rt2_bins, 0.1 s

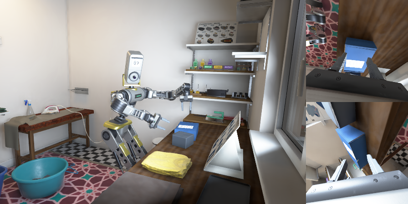R 406 -76 91, 71 57 -40, -46 -5 -89, 60. L 491 195 182, 15 -30 -94, 99 11 12, 60. Base. Camera 927 -1464 507, -41 90 -16, 91 42 3

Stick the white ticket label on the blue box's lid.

1 128 128 128 128 128 128 116 128 128 128 128 128 128 116 128 128 128
